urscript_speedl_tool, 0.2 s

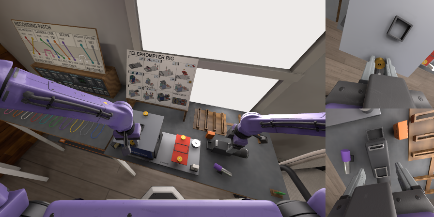R 356 616 250, -1 100 0, 25 1 97, 76. L -136 515 216, 0 100 0, 100 0 2, 25. Base. Head 0 52. Camera 1530, 0 78 62, 100 0 0

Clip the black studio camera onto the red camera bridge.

speedl(in_tool([0.000, 0.000, 0.000, 0.00, 0.00, 0.00]), a=5) # right
rq_move(49) # right
speedl(in_tool([0.001, 0.002, 0.002, 0.00, 0.00, 1.04]), a=5) # left
rq_move(255) # left
set_base([0.000, 0.000, 0.00])
set_head([0.00, 0.00])
